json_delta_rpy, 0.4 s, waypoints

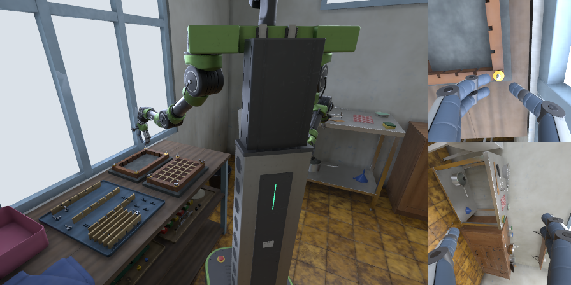R 432 -609 306, 65 -71 -28, 19 -21 96, 126, tips 0 -75 146, 12 74 147, -12 74 147. L 685 590 108, -2 -1 -100, 73 69 -3, 29, tips 0 24 145, 12 -23 147, -12 -23 146. Base. Camera -791 317 721, 91 -14 -40, -15 -99 -1

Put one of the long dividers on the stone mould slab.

{"right": {"position": {"x": -0.2, "y": 0.0, "z": 0.8}, "index": {"index_x": 0.0, "index_y": -0.1, "index_z": 0.0}, "middle": {"middle_x": 0.0, "middle_y": -0.1, "middle_z": 0.0}}, "left": {"position": {"x": -15.9, "y": 5.0, "z": 9.2}, "rotation": {"roll": 0.0, "pitch": 0.1, "yaw": 11.0}, "grip": 0.17, "thumb": {"thumb_x": 0.0, "thumb_y": -4.0, "thumb_z": 1.0}, "index": {"index_x": 0.0, "index_y": 6.0, "index_z": 0.0}, "middle": {"middle_x": 0.0, "middle_y": 4.0, "middle_z": 1.0}}, "base": {"forward": 0.1, "left": -0.1, "turn_left": 0.0}}
